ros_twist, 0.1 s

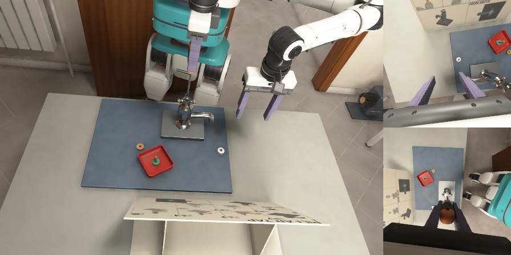R 408 98 305, 0 0 -100, -98 -18 0, 32. L 414 307 181, 1 0 -100, 29 -96 0, 76. Base. Camera 1007 203 811, -60 -7 -79, -28 95 12

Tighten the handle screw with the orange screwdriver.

right_twist: {linear: {x: -0.001, y: 0.000, z: 0.000}, angular: {x: -0.01, y: -0.04, z: 2.19}}
right_gripper: {position: 0.000}
left_twist: {linear: {x: 0.000, y: 0.000, z: 0.000}, angular: {x: 0.00, y: 0.00, z: 0.00}}
left_gripper: {position: 0.076}
cmd_vel: {linear: {x: 0.000, y: 0.000}, angular: {z: 0.00}}
